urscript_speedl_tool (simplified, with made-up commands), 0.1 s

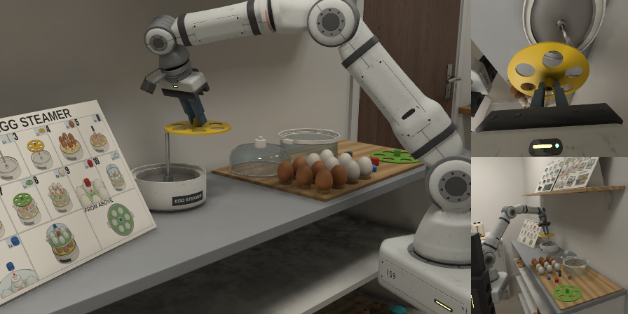R -89 276 1522, 31 89 34, -74 0 67, 18. Base. Camera 477, 0 24 97, 100 0 0

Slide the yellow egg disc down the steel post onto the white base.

speedl(in_tool([0.212, 0.002, -0.101, 0.00, 0.00, 0.00]), a=5)
rq_move(255)
set_base([0.000, 0.000, 0.00])
